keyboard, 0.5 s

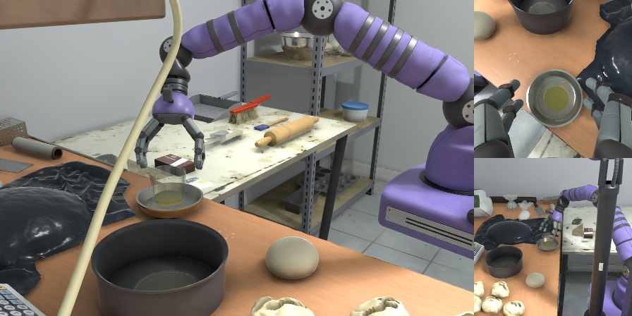R -139 362 957, -1 84 -55, -100 -1 1, 104, tips 19 -60 146, 18 60 147, -18 60 147, -18 -60 147. Camera 468, 0 35 94, 100 -1 0

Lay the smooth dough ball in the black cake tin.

> d75 s74 i11 q8 j2
